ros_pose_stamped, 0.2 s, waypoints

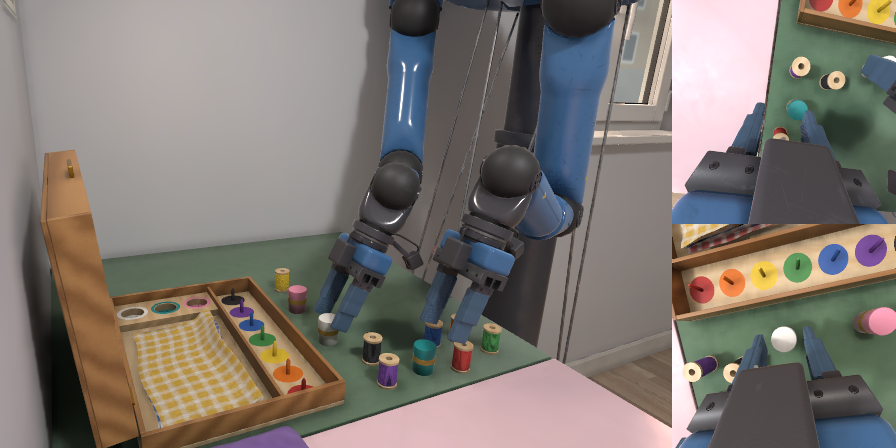R 462 162 46, 45 0 -89, -1 -100 -1, 50. L 369 314 86, 37 0 -93, -1 -100 -1, 50. Base. Camera 814 795 410, -46 -84 -29, -88 47 5
right_pose: {position: {x: 0.4622, y: 0.1619, z: 0.0461}, orientation: {x: -0.973, y: 0.008, z: -0.230, w: 0.001}}
right_gripper: {position: 0.0499}
left_pose: {position: {x: 0.3688, y: 0.3143, z: 0.0858}, orientation: {x: -0.982, y: 0.007, z: -0.191, w: 0.002}}
left_gripper: {position: 0.0499}
base: {forward: 0.0000, left: 0.0000, turn_left: 0.000}

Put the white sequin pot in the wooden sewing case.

right_pose: {position: {x: 0.4654, y: 0.1622, z: 0.0338}, orientation: {x: -0.973, y: 0.003, z: -0.231, w: 0.002}}
right_gripper: {position: 0.0259}
left_pose: {position: {x: 0.3649, y: 0.3143, z: 0.0835}, orientation: {x: -0.982, y: 0.003, z: -0.190, w: 0.001}}
base: {forward: 0.0005, left: 0.0000, turn_left: 0.000}
